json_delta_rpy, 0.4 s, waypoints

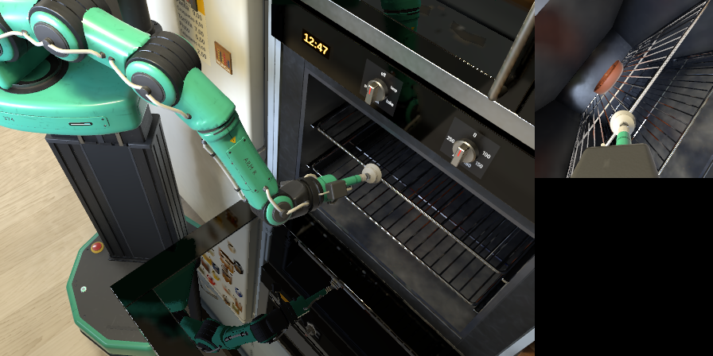R 82 688 -7, -53 82 -23, 68 24 -69, 40. Camera 720 492 800, -60 -4 -80, -8 100 0

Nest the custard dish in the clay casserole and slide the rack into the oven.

{"arm": {"position": {"x": 51.8, "y": -54.6, "z": 9.7}, "rotation": {"roll": 0.0, "pitch": 0.0, "yaw": -0.2}}}
